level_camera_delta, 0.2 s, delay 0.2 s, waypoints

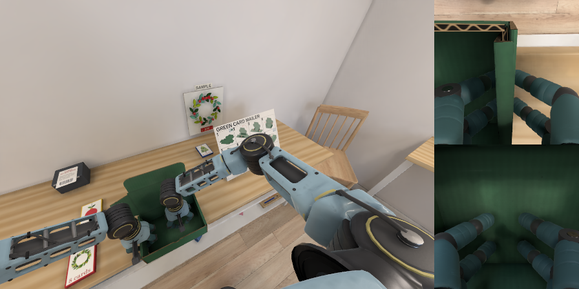R -155 641 268, -2 100 2, -90 -1 -44, 26, tips 18 -21 131, 19 21 131, -19 20 131, -19 -21 131. L -274 637 187, -3 100 7, -90 1 -44, 3, tips 19 10 127, 19 -9 127, -19 -9 128, -19 10 128. Base. Camera 1461, 0 64 77, 100 0 0

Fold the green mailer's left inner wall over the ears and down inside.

R500504499502500501505t500501500i500505502m500500500r500500500 L500499500500500500497t500492496i500512494m500514493r500484491 B500500500
